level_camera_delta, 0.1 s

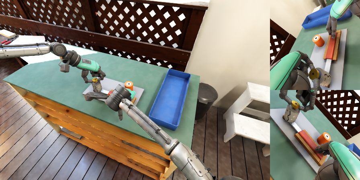R -59 493 352, -1 100 1, 8 -1 100, 96, tips 15 -12 123, 21 106 124, 4 106 125, -13 107 122, -28 104 102. L -205 461 483, -1 100 -1, -94 -2 -33, 12, tips 17 -28 106, 17 -65 108, 6 -45 63, -10 -41 57, -22 -41 52. Base. Camera 541, -1 74 68, 100 1 0

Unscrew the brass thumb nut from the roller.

R500503499499500500500t500500500m501496501 L499501500501462500488t500496498i501507498m500500500r499500500l500500500 B500500500
